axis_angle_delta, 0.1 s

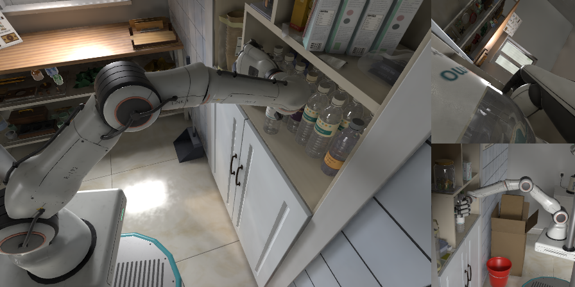R 675 525 211, 42 91 -4, -91 42 0, 22, tips 21 36 176, 22 98 179, 9 62 100, -14 57 89, -31 56 80. Base. Camera 440 -268 613, 7 68 -73, 100 -10 1

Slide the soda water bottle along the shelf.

position: 0.0 0.0 0.0; gripper: 2.2; thumb: 0.0 0.0 0.0; index: 0.0 -0.1 0.0; middle: 0.0 0.0 0.3; ring: 0.0 0.0 0.2; little: 0.0 0.0 0.2
base: 0.0 0.0 0.0
